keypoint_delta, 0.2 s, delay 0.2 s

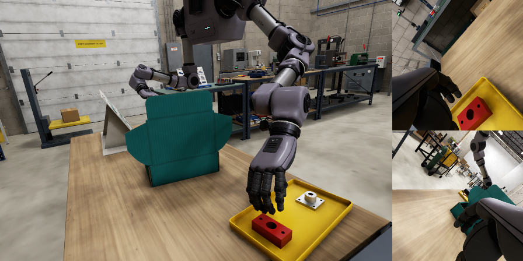R -224 234 1093, 10 95 -29, 72 -27 -64, 65, tips 15 7 125, 24 87 126, 5 87 126, -14 87 121, -37 88 109. L 147 296 411, 13 97 -19, 82 0 58, 61, tips 15 -9 124, 24 -84 125, 5 -85 126, -14 -85 122, -36 -85 110. Base. Camera 378, -2 30 95, 100 7 0

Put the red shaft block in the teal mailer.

R500500500500500500500500500t500500500i500500500m500500500r500500500l499502499 L492498482497499498506499501t500500500i500500500m500500500r500500500l500501500 B500500500
